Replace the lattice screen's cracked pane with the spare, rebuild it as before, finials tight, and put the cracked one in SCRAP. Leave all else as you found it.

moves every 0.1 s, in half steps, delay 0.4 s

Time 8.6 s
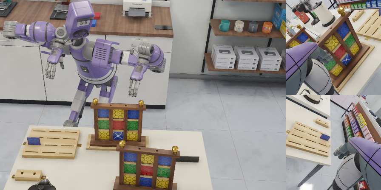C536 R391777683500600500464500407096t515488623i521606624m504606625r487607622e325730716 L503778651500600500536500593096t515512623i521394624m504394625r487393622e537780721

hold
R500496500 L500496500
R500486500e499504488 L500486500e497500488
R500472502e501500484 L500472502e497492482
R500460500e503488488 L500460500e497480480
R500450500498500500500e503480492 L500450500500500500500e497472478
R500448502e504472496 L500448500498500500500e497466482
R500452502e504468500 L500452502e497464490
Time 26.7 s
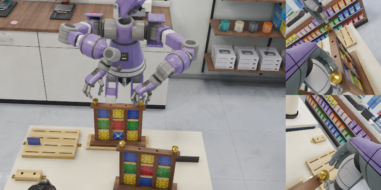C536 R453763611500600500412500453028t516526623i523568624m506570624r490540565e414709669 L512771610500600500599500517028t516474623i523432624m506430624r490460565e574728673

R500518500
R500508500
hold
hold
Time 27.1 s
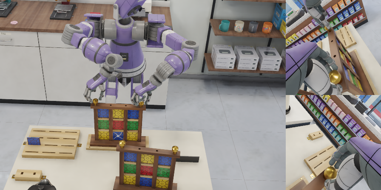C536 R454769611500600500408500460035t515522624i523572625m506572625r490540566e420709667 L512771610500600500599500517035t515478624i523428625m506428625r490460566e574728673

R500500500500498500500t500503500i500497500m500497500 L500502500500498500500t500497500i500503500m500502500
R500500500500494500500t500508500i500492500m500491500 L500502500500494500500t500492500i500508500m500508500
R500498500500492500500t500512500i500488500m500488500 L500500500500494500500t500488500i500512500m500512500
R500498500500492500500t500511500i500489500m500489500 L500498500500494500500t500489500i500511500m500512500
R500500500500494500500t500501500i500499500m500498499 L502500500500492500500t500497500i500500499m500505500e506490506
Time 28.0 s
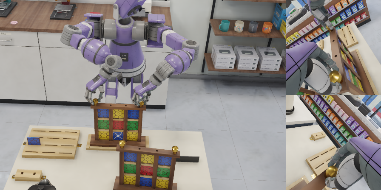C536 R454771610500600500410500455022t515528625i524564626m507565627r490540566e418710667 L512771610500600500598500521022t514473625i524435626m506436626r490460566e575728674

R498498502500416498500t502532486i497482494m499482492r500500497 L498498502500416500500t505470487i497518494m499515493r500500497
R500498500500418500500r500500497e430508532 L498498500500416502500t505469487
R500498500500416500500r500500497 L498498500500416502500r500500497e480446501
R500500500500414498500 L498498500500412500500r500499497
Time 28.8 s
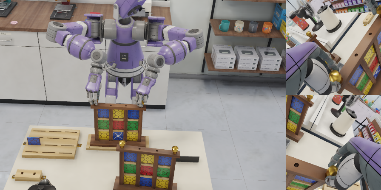C536 R454771611499600500485500401019t516530624i523564625m504564625r490540560e395711677 L512771610500600500539500592019t514470624i524436625m505437624r490460560e580712680

R500500500500418500500 L500500498502414500500e426490469
R502500498500412500500e515564477 L500500498502410500500
R502500498500404500500t500532486r499501499 L500500498502402498500
R500500502500412500500 L498500502502414498500
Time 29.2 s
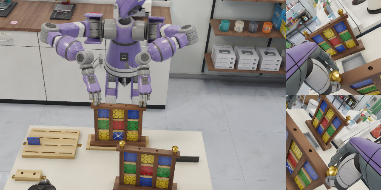C536 R454771611500600500549500413019t516530624i523564625m504564625r490541557e387717682 L512771610499600500475500597019t514470624i524436625m505437624r490459558e568706675

R502500502500450500500 L500500502502452500500
Lt507468486m500514494r500499499
hold
hold
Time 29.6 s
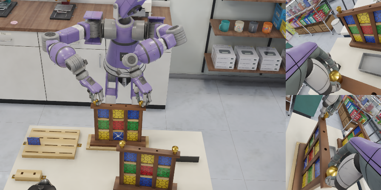C536 R454771610500600500592500461019t515530624i523564625m504564625r490542556e389728677 L512771610499600499420500560019t514470624i524436625m505437624r490458556e552706668

hold
hold
R502500500500502500500t500520493i499490497m501490496 L500500500500502500500t503480493i498511496m500508496
R502498500500504500500t500504499i500498499m500498499 L500500500500504500500t500497499i500502499m500502499
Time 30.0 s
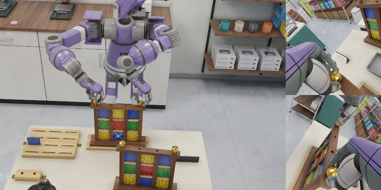C536 R454771611500600500598500482019t515530624i523564625m504564625r489543555e393730675 L512771610500600500409500542019t514470624i524436625m505437624r490457555e547708667

R502498500498506502500t500499500i500501500m500501500 L500500500500506500500t500501500i500499500m500499500
R502500500498514502500t500499500i500502500m500502500 L500498500500514500500t500501500i500499500m500499500e508490505
R500500500500544500500i500502500m500502500 L500500500500544500500t500501500i500498500m500498500
R498500500500578500500t500499499i500503500m500503500 L500500500500576500500t500502500i500498500m500498500
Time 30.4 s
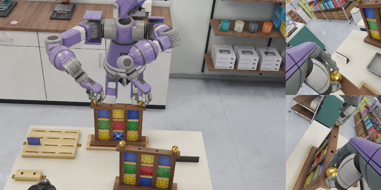C536 R454771611500600500598500481020t514529624i523563625m505564625r489543555e393730675 L512771610500600500410500543019t514471624i524435625m505437625r490457555e547708667

R500500500500590500500t500497500i500505500m500504500r500499503 L502500500500590500500t500503500i500496500m500496500e574492527
R502498500500590500500m501503500r500499505 L502498500500592500500i500498500m500496500
R500500502500590500500t501498500i500502500r501499505 L502500502500590500500m500498500
R500498500498592498500m501501500r501499506e512482495 L500498500500590500500r500502504e572516534
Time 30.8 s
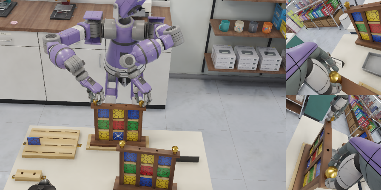C536 R454771610499600500591501457025t514526624i523566625m504566625r489543555e390729677 L512771610500600500422500563025t514474624i524433625m505435625r490457555e551706668

R502502500500594498500m501500500r500499505 L500502500500592500500m501500500r500501505
R502500498500590500500i501500500m501500500r500499504 L500502500500588502500t501500500r500500506
R500502498500590500500 L502502500500586502500m501499500r500501506e541530519
R500498498500584500500r500500501 L504500498500582502500r500501505
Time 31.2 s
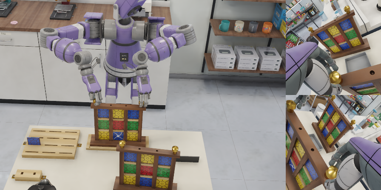C536 R454771611499600500543501410031t515523624i523570625m505570625r490541561e386722681 L512771610501600500481500598030t514476624i524431625m505431625r490457555e567706674

R500500500500582502500r500500501e566484466 L500500498500582500500r500502504
R500502500502584502500e572482467 L500502498500582500500e505560488
R500500498502586500500 L500500498500586500500e490582475
R500500500500594500500e584494471 L504502500500594498500e468576462
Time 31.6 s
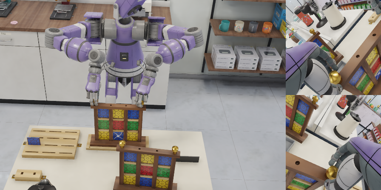C536 R454771610501600500477500403032t515523624i524570625m506570625r490540565e393720676 L512771610500600500546500589031t515476624i524431625m506431625r490459563e579712680

R500502502500578502500e575486479 L502502500500578500500
R500498500500540502500 L498500500500540502500
R500500502 L498500502500512500500
hold
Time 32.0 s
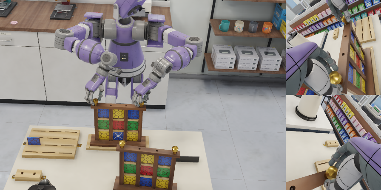C536 R454771610501600500422500437032t515523624i524570625m506570625r490540566e408717669 L512771610500600500590500543031t515476624i524431625m506430625r490460566e580725677

hold
R500502500502496500500t500504501i500495500m500495500 L500502498500496498500t500496500i500504500m500504500
R500502500502494500500t500509501i500489500m500489500 L500502498500494498500t500490500i500510500m500510500
R500500500500494498500t500511500i500489500 L500500500500494500500t500494500i500506500m500506500
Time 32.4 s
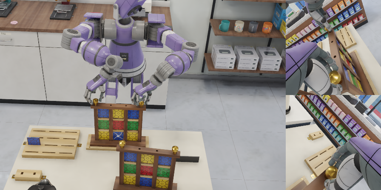C536 R454770610500600499408499460032t515523624i524570625m506570625r490540566e418715666 L512771610499600500599501517031t515476624i524431625m506430625r490460566e575730673

R500500500500486498500t500502500i499500500m500500499 L500500502500486500500t500494499i499502499m500501499r500500499
R502500500500456500500t501509497i498497498m500496497r500500499 L502500500500454500500t502486495i498504497m500503497r500500497
R502500500500422500500t501518494i498492497m500492496r500500497e435490524 L502500500500422500500t503478492i498508497m500507496
R500500500500410500500t502523492i498487496m499488496 L498498502498412500500t503480493i498510497r500500497
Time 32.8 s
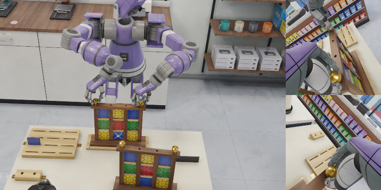C536 R454771610500600500409500458022t515527625i524565626m506564626r490540566e417715666 L512771610500600500598500519022t515473625i525435626m506435625r490460566e575730673

R500500500500410500500t501522492m499488495r500500497 L498498500498410500500i498512497m499510497r500500497
R500500500500412498500m499488495r500500497e428508535 L498498500500410502500t503481494
R500500500500406498500m500488495 L498498500500406502500r500500497e485484491
R500500500500402498500r500500497 L498498498500402502500r500499497
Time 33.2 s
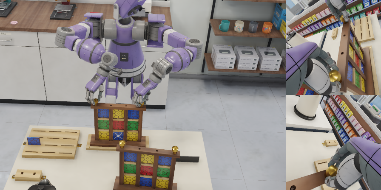C536 R454771610500600500434500425021t516529624i524565626m506565625r490540564e409714669 L512771610501600500582499557020t515470623i524434625m506434624r490460563e580728677

R500500500500406500500 L500498498500404502500
R500500500500406500500r500501497 L500498498500404500500
R500500500500408500500 L500498498500408498500t504479493m500508497r500499498e431482460
R500500500500410498500 L500498498500408500500e424476463
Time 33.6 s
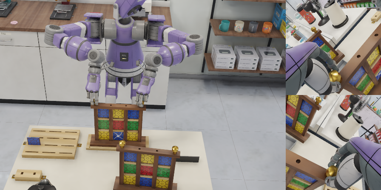C536 R454771611500600500498500400020t516529624i523564625m506564625r490540561e394716677 L512771610500600500527500596020t514470624i523435625m506436625r490460560e581722679

R500498500500410500500r500501498 L500498498500408500500
R502498498500406502500e532556468 L502500498502404500500r500499499e414496469
R502500500500406500500 L500500500502406500500e410486474
R500500502500440498500 L500500502502440498500
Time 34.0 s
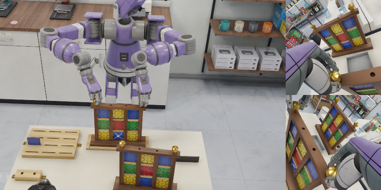C536 R454771611500600500563500422020t515529624i523564625m506564625r490541558e386722681 L512771610500600500458500591020t514471624i523435625m506436625r490459557e570719672

R502500502500478500500
Rt500523493m500489496r500501500
L502500500500498500500
hold
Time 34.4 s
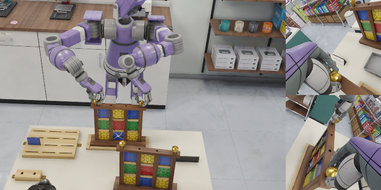C536 R454771610500600500597500477020t515529624i523564625m506564625r490542556e391731676 L512771610500600499411500545020t514471624i523435625m506436625r490458556e552716665

hold
hold
R502500500500498500500
hold
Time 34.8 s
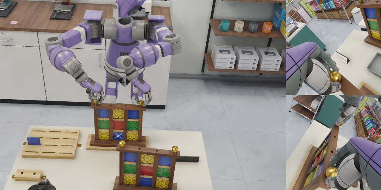C536 R454771611500600500598500482020t515528624i523564625m506564625r490543556e393732675 L512771610500600499409500541020t514471624i523435625m506436625r490457556e549716665

R500500500500500500500t500518495i499492498m500492497 Lt502484496i499508498m500506498
R500500500500504500500t500506498i500497499m500497499 L502498500500504500500t501495499i500503499m500502499e500488502
R500500500500506500500t500499500i500501500m500501500 L502498500500506500500t500501500i500499500m500499500e500482504
R500500500500506500500t500499500 L500500500502506500500t500501500i500498500e498482504
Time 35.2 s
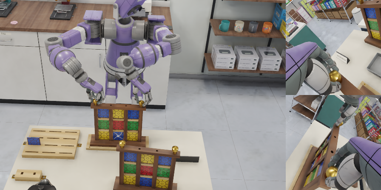C536 R454771610500600500598500482020t515528625i523563625m506564625r490543556e394732674 L512771610500600499409500541020t514471624i523435625m506436625r490457556e549716665

R500500500500512500500t500499500i500502500m500502500 L500498500502514500500t500501500i500498500m500498500e506484506
R500500498500544500500t500498500i500503500m500502500 L500500500500544500500t500501500i500497500m500497500
R500498498500578502500t500496500i500505500m500505500r500499502 L500500500500576500500t500502499m500497500
R500498502500590500500t500497500r500499505 L502500502500590500500
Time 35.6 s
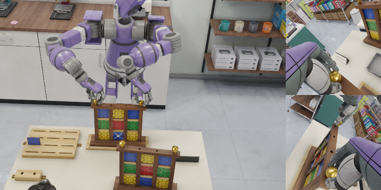C536 R454771611500600500598500479023t515526625i524565626m506565626r490543556e393732675 L512771610500600500410500543023t515473624i524434625m506435625r490457556e549714665

R502500502500592498500t500499500r500497506 L502498502500592500500r500500501
R502500502500594500500r500498506 L500500500500594502500t500501500m500499500r500502505
R500500500500600500500r500499505e515488489 L500502498500600502500t500501501i500499500r500503506
R500500498498604500500 L502502500500602500500m501499500r500502506
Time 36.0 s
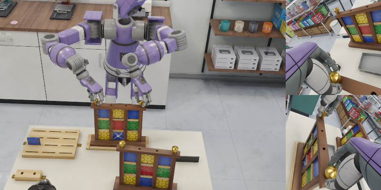C536 R454771610499600500582501442030t514523625i524569626m506569626r490542557e388730678 L512771610501600500434500575028t515475624i524431625m506432625r490457556e557712668

R502500498498600500500r500500502 L502500500500598500500r500500505e550522531
R500498498500594500500 L500500500500592502500
R500500498500592500500 L500500498500590502500r500500503
R500502500502586500500e570484464 L502502498502584502500
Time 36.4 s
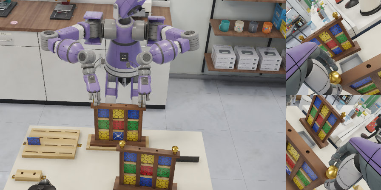C536 R454771611500600501522501403032t514523625i524570626m506570626r490540564e387726680 L512771610501600500503500600030t514476624i524431625m506431625r490460561e574715675

R500500500502588500500 L500498498502586500500r500500501e489548483
R500500500502592502500e586480469 L500500498500592500500
R500500500502592502500e589466476 L500500500500592500500
R500500500500558502500 L500502500500558502500e466524474
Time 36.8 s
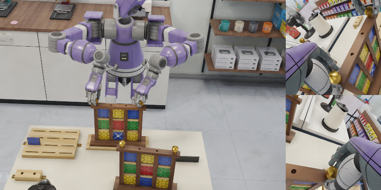C536 R454771610501600500455500411032t514523625i524570626m506570626r490540566e398723673 L512771610501600500566500575031t514476624i524430625m507430625r490460566e582720680

L498500500498520500500
hold
R500500502500500500500 L498498502500500500500
L500502500
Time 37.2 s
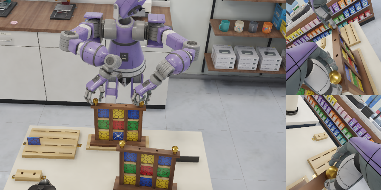C536 R454771610500600500410500457032t514523625i524570626m506570626r490540566e415718666 L512771610500600500598500521031t514476624i524430625m507430625r490460566e576729674

hold
hold
hold
R498500500
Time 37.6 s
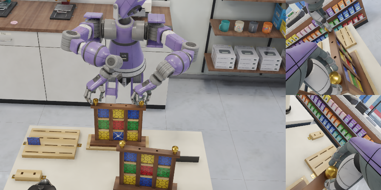C536 R454771611500600500408500460032t514523625i524570626m506570626r490540566e417717666 L512771610500600500599500517031t514476624i524430625m507430625r490460566e574731673

R498500500
hold
hold
R500498500500498500500t501507500i500494500m500494500e500486504 L500500500500498500500t501494500i500505500m500505500
R500498500500494500500t501512500i500488500m500488500e500482504 L500500500500494498500t501489500i500511500m500510500
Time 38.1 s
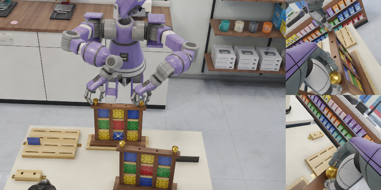C536 R454771610500600500408500460032t514523625i524570626m506570626r490540566e417717666 L512771610500600500599500517031t514476624i524430625m507430625r490460566e574731673

R500500500500492500500t501507499i500497499m500497499e496486504 L502500500500492498500t501497499i500501500m500501500
R498502500500488500500t501512496i499497498m500497497r500501498e492488504 L500500500500486500500t501491497i499502499m500502499r500500498
R498502500502456500500t502521492i498494496m500494495r500500497 L500502500500456500500t502482494i498505497m499505496r500500497
R498500500502422500500t501522492i499491497m500492496r500500497 L500500500500424500500t503479493i499509497m499509496r500500497
R498500500500410498500t501521493i499490497m500491497r500500497 L498498502500410500500r500500497
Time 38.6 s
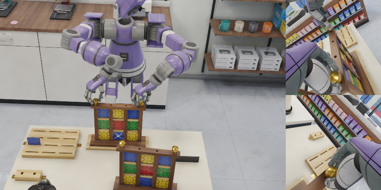C536 R454770610500600500409500458023t515527625i524565626m506565626r490540566e417715666 L512771610500600500598500519023t515473625i524435625m507435625r490460566e575730673

R498498500498410498500r500500497 L498498500498410502500i499511497m500510497r500500497
R498498498500410500500t500521493r500500497 L498498500500412502500r500500497
R498500498500406500500r500501497 L498498500500406502500t503481494r500500497e485486491
R498500500500402498500 L498498498500402500500
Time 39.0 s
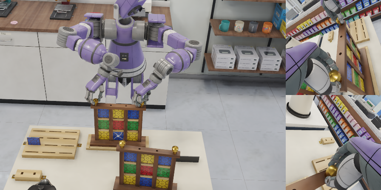C536 R454771610499600501428500431020t516530624i523565624m506565624r490540563e409714669 L512771610501600500587499550021t515470623i523434625m506434624r490460563e580728677

R498500500500402498500r500501497 L498498498500402500500r500499497
R498500498500408498500e465520522 L498498498500408500500
R500500498500408498500 L500498498500408500500
R500500498498410498500r500501499 L500500498500410500500r500499499e428478464
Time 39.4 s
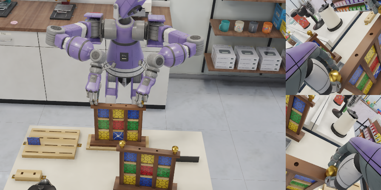C536 R454771611499600501488501401020t516529624i524565624m506565624r490541559e394716677 L512771610500600500536500593020t515470623i524434625m506435625r490460560e581723679

R500500498498408498500e509546485 L500500498500408500500
R500500498500406500500e532556470 L500500498502404498500e414486467
R500500500500406500500 L500500500502404498500e408476476
R502500500500438498500 L500500500502438498500
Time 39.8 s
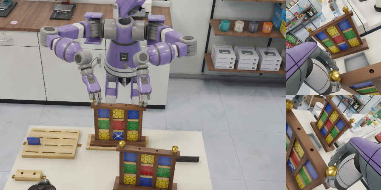C536 R454771611499600501556501417020t516530624i524565625m506565624r490542556e386721681 L512771610500600500467500594020t515470624i524435625m506435625r490459557e570721672

R502500500500478500500 L502498500500478500500
Lr500499499
hold
hold
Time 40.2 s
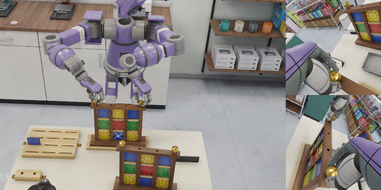C536 R454771610500600500596500473020t515530624i524565625m506565625r490543556e391731676 L512771610500600500413500550020t514471624i524435625m506435625r490458556e552716665

hold
hold
hold
R502500500500502500500t500511497i499495499m500495498 L502500500502502500500t502490497i499505499m500504498e498488502
